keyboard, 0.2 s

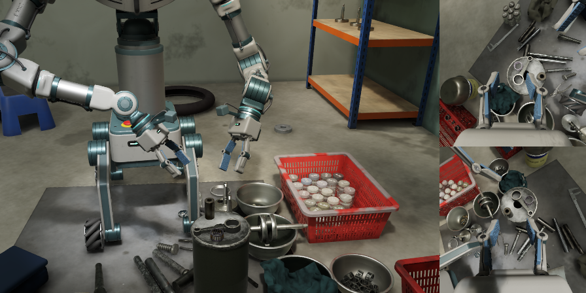R -106 501 994, 65 75 -13, -34 13 -93, 53. L 31 489 966, -32 77 -55, -63 26 73, 53. Camera 906, 0 41 91, 100 0 0

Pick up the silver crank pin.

R> d13 f24 w2 k4 q8 l5 x5 L> a9 f23 s17 q15 j7 x7
